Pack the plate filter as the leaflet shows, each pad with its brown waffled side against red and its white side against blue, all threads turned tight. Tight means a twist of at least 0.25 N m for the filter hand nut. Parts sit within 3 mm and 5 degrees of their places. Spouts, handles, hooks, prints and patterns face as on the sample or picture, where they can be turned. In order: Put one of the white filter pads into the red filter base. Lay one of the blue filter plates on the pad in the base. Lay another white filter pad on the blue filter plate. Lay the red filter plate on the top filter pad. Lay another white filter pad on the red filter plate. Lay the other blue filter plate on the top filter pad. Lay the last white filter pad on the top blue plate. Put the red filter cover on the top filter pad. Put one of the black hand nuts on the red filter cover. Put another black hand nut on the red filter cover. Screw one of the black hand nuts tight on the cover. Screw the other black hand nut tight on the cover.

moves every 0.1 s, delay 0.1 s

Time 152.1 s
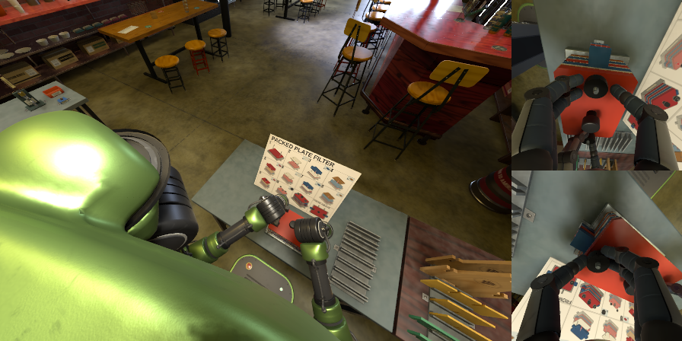C557 R562690294498600510402500481021t500480644i512515645m488521647e562655204 L530690314508600495548500588039t500528645i512473647m488472647e443653260

Li500495501
hold
R499500500500500500500
hold
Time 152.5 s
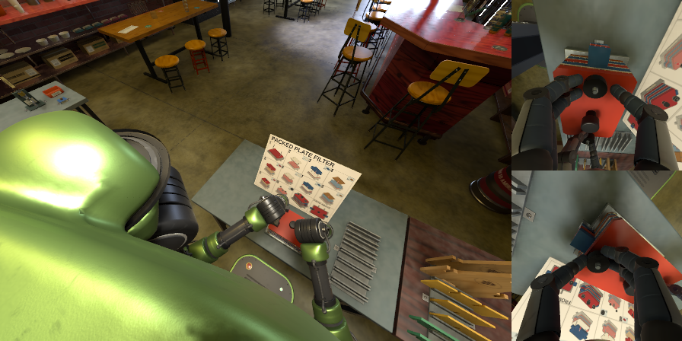C557 R562690294498600509402499480021t500480644i512514645m488521647e562655203 L530690314509600495548500588039t500528645i512472646m488472647e443653260

hold
hold
Ri500484493m500470486 Li500496502
R499500500500500500500
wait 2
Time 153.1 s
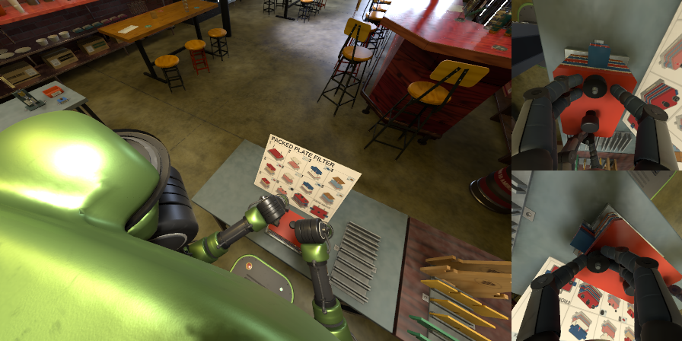C557 R562690294497600509402499479021t500480644i512514645m488521647e562655203 L530690314509600495548500588039t500528645i512472647m488472647e443653260

hold
R499499502500502500500t500520492i500489496m500480492 L498502499500494499500
R499499504501503499500t500505499i500497499m500495499 L498502499500486499500
Rt500499500i500501500m500501500 L497501499500476499500i500496501
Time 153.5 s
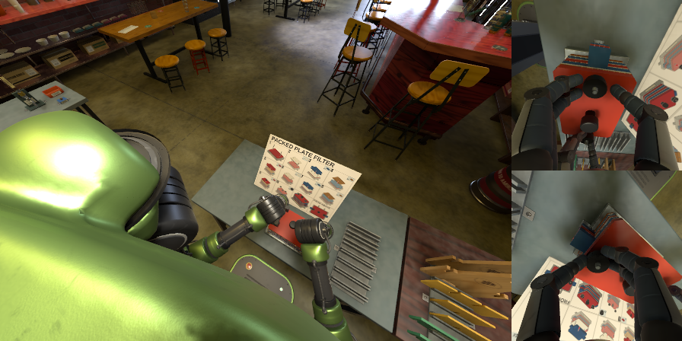C557 R562689294497600509402499479022t500480644i512515646m488522647e562655203 L530690314509600496545500589039t500528645i512472647m488472647e443653260

R499499504501500499500t500498500i500502500m500502500 L496500499500470499500t500496501i500503501m500505500
R499499504501496500500t500497500i500503500m500503500 L497499500500470499500t500496500i500505500
R499500504501492500500t500495500i500506500m500504500 L498499501500475500500t500495500i500506500m500506500
R499502503500485500500t500493500i500509500 L499499501500485500500t500494500i500507499m500506500
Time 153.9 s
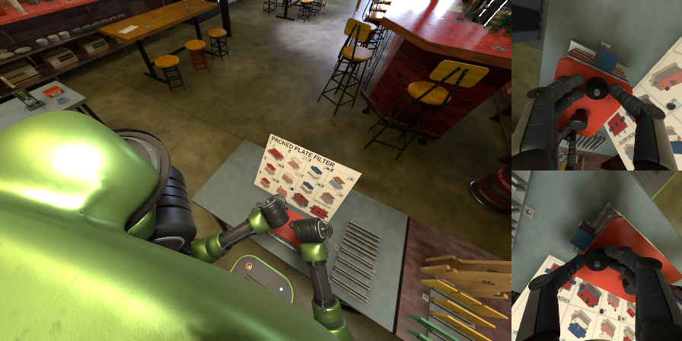C557 R562689295498599510403500477030t500476645i512520646m488525647e562655203 L529689314511599499514500599033t500525646i512475647m488476647e444653262

R499503502500479500500t500495500i500510500 Li500507499m500506500
R499503501500479500500t500499500i500506500 Lt500495500i500506500m500501500
R499502500501484500500 Lt500494498i500506498m500506498
R499502500501491500500i500503501 Lt500481492i500515494m500516494
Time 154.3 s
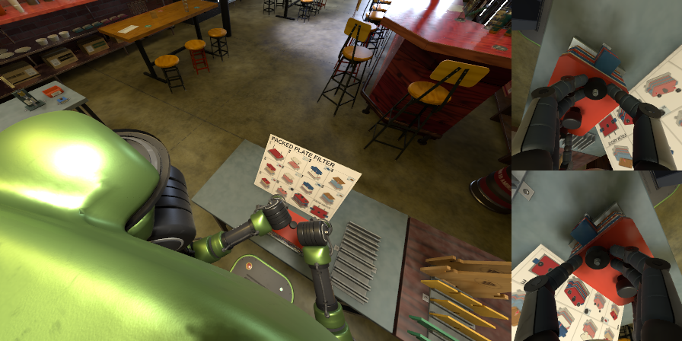C557 R561690296496599509410500456039t500471645i512527646m488527647e562655201 L529689314511599500505500600026t500522646i512479648m488478647e445654263

Rt500500501 Lt500471485i500523490m500524490
R500502499 Lt500469483i500525489m500526489
Ri500503502 L500499499t500469483i500525489m500526489
Lt500470484
hold
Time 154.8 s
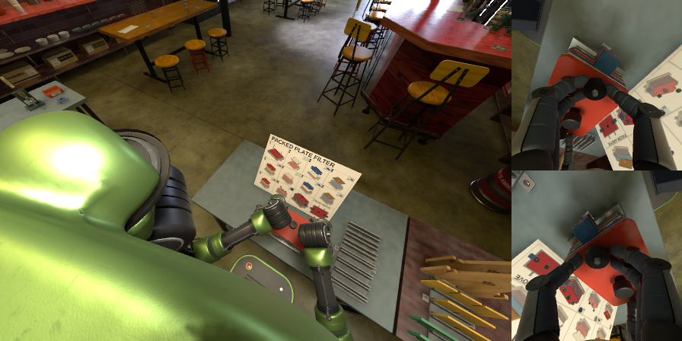C557 R561690296495599510413500451040t500471646i512528646m488528647e562655199 L529690314511599499505500600022t500519645i512481647m488480647e445654263

L500499499501504500500
L500499499501512500500
L500499499500520500500
Ri500503502 L500499499500525500500
L500499499500526500500
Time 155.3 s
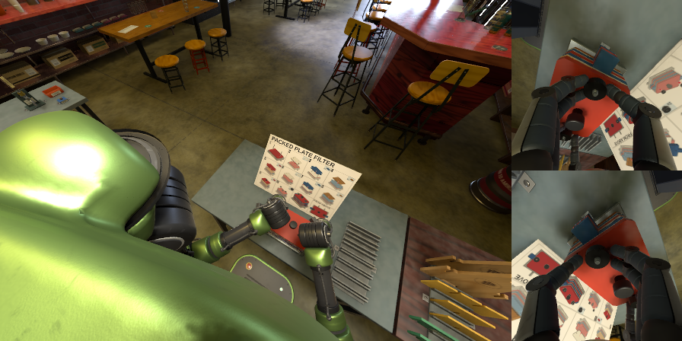C557 R561690296495599509413500451040t500471646i512528646m488528647e562655199 L529690314510599498516500599022t500519645i512480647m488480646e444653262

L500499499501527500500
L499499499501524500500i500527488
L499499499501519500500
L497499500501514500500
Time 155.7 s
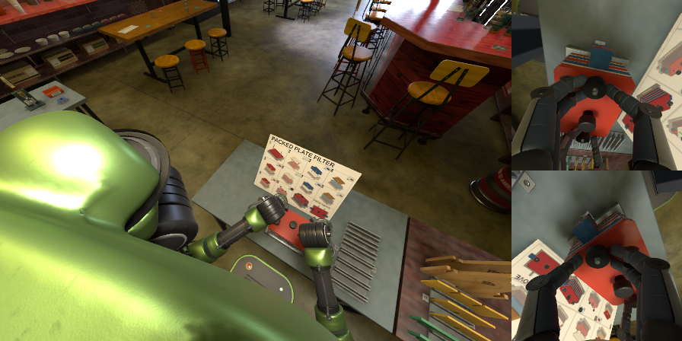C557 R561690296494599510413500452040t500471646i512528647m488528647e562655199 L529689314509599495546500589022t500519644i512478647m488483646e443653259

L497499500500511500500i500530487m500521490
L497499501500510500500
L497499501500510500500
L496499501501508500500
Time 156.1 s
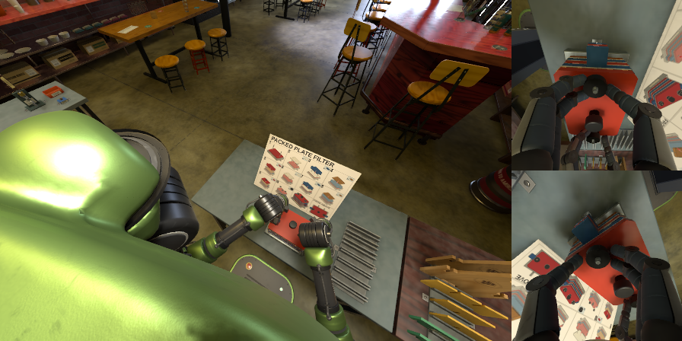C557 R561690296494599510412500452040t500471646i512528647m488528647e562655200 L529689314509599494556500583021t500519644i512478647m488484646e443653258

L496499501
hold
L496499501500502500500
hold
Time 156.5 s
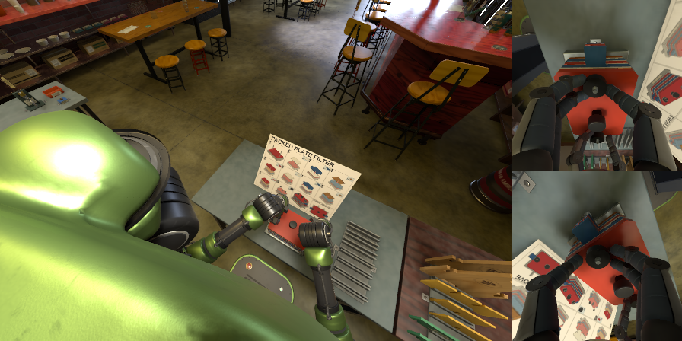C557 R561690296494599510412500452040t500471646i512528647m488528647e562655200 L529689314509599494561499579021t500519644i512477647m488484646e443653258

hold
L499500500500500500500
hold
hold
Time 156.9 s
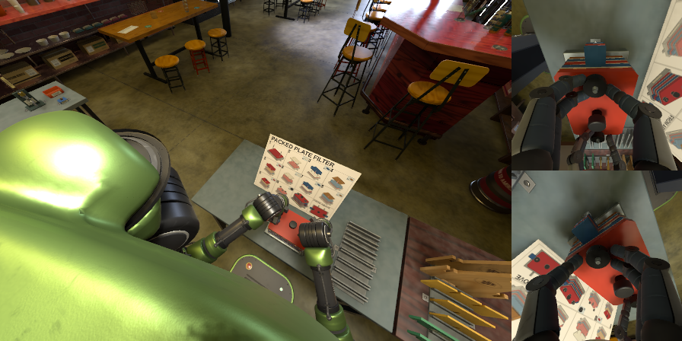C557 R561690296494599510412500452040t500471646i512528647m488528647e562655200 L530690314509599493561500580021t500519644i512477647m488484646e443653258

Lt500471485i500532486m500519491
L499500500500500500500
hold
hold
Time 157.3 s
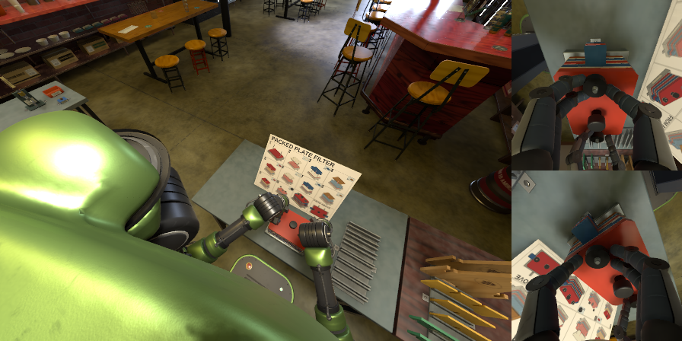C557 R561690296495599510413500451040t500471646i512528647m488528647e562655200 L530690314509599493560500580021t500519644i512477647m488484646e443653258

hold
L500500500500500500500
hold
hold
hold
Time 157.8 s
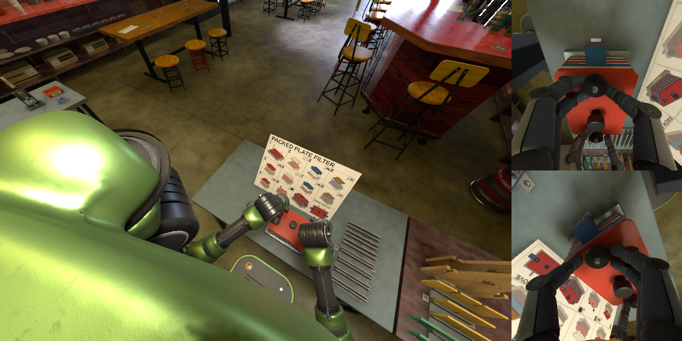C557 R561690296495599509413500451040t500471646i512527647m488528647e562655199 L530690314509599493559500581021t500519644i512477647m488484646e444653258

hold
R500498499 L497499501501502500500t500484493i500519493m500511496
R500491499500500500500i500504501 L495498501501503500500t500498500i500502500m500501500
R501481499 Lt500501500i500499500m500499500
R502473498500499499500i500500499 L496498501500501501500t500502500i500498500m500498499
R508469496499497498500i500498499 L496494501500501500500t500503499i500497499m500497499
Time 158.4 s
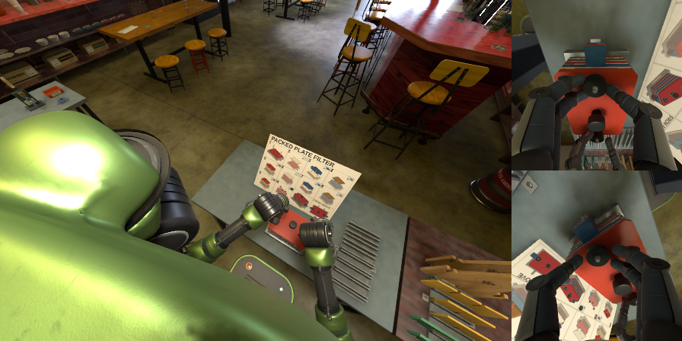C557 R561687296494599509413500451041t500471646i512531648m488528647e562655200 L529689314509599494560500580025t500521645i512475647m488482647e443653258

R515467493497495498500 L497489501500502500500t500507500i500494500m500492500
R525467489496492498500i500498500 L497481501t500508501i500496500m500491500
R533468487495490497500 L497475502501499501500t500506501m500492500
R535471486495489496500i500499500 L492470506501494502500m500497500
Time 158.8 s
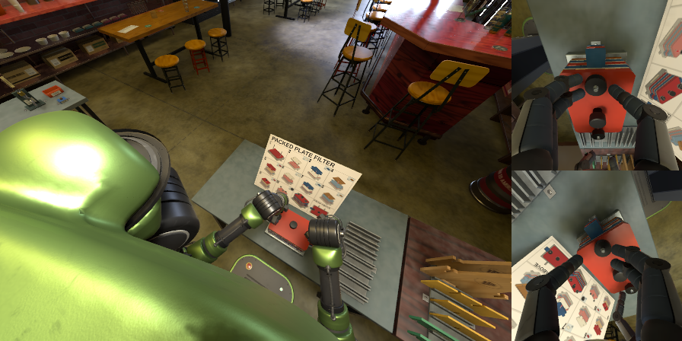C557 R568675293496600506416500445040t500471646i512528647m488528647e560655202 L529685314509599494562500579040t500528645i512471647m488473646e445653258

R531475487496490497500 L487469512501489503500
R522481490497493497500 L480469518502483504500
R514487493498495498500 L475469523503480505500
R507493496 L475472523503479505500
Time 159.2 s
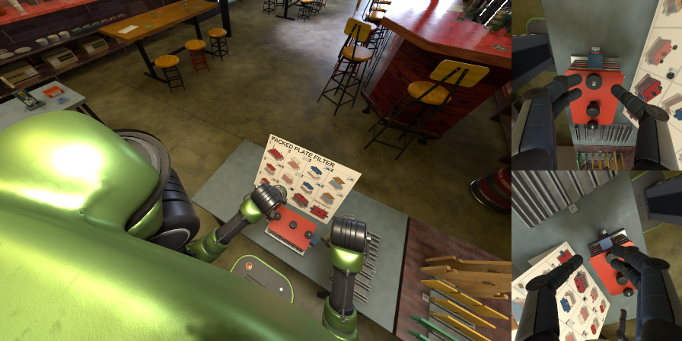C557 R577667290499600502422500437040t500471646i512528647m488528647e559655204 L525676318506600496552500585042t500530645i512471647m488471646e447654259

R503497498 L477476520502482505500
L483482514502486504500
L489488509501491503500
L494494505
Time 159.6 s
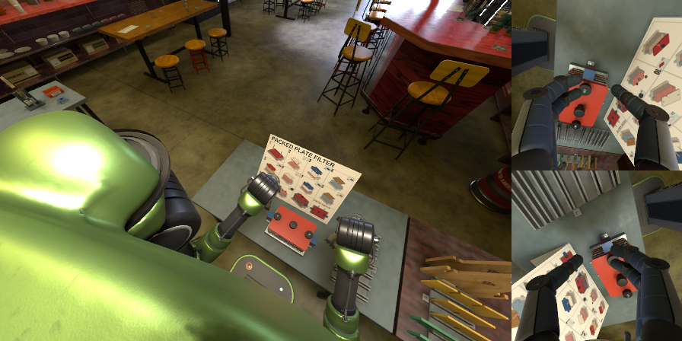C557 R580665289500600500424500435040t500471646i512528647m488528647e558655204 L517667325502600499532500595042t500530645i512471647m488471646e453655262

L497497502501498501500
hold
hold
hold
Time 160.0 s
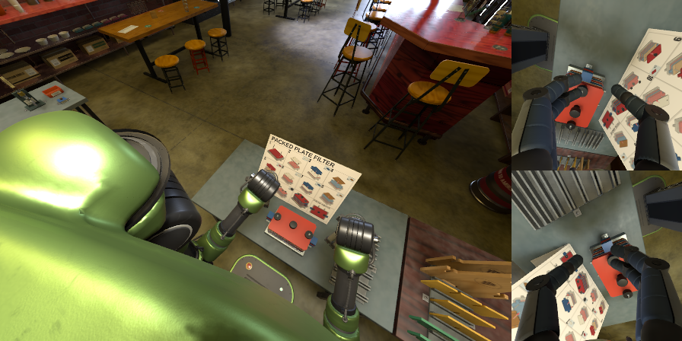C557 R580665289500600500424500435040t500471646i512528647m488528647e558655204 L515665327500600500528500596042t500530645i512471647m488471646e454655263

hold
hold
hold
hold
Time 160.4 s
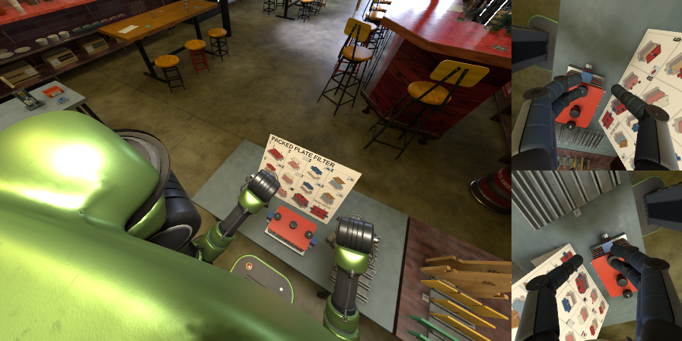C557 R580665289500600500424500435040t500471646i512528647m488528647e558655204 L515665327500600500528500596042t500530645i512471647m488471646e454655263

hold
hold
hold
hold
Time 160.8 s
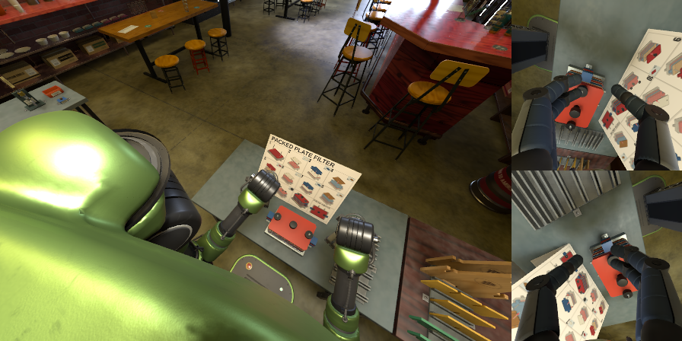C557 R580665289500600500424500435040t500471646i512528647m488528647e558655204 L515665327500600500528500596042t500530645i512471647m488471646e454655263

done
